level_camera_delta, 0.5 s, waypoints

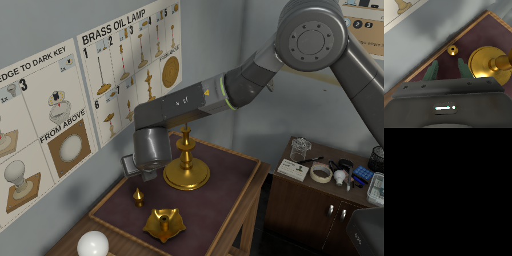R -142 616 651, -26 78 57, 91 0 41, 50. Camera 693, 0 59 81, 100 0 0

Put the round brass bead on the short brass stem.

R497519549501494500500
